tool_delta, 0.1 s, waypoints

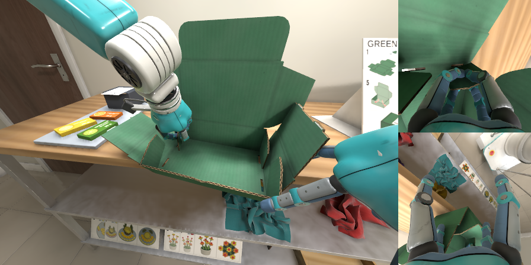R 159 172 93, 0 96 27, -100 -2 6, 126, tips 0 -73 123, 73 0 123, 0 69 126, -72 0 123. L -53 192 305, 7 86 50, -61 -36 70, 1, tips 0 7 123, 7 0 122, 0 -8 123, -7 0 122. Base. Head 12 32. Camera 234, 0 52 85, 100 0 0

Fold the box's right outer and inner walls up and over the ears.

R493509504502488515500t500500500i500500500m500504497r499500500 L503496509502502501499t500477483i471500476m500530475r529500477 B500500500 E499500
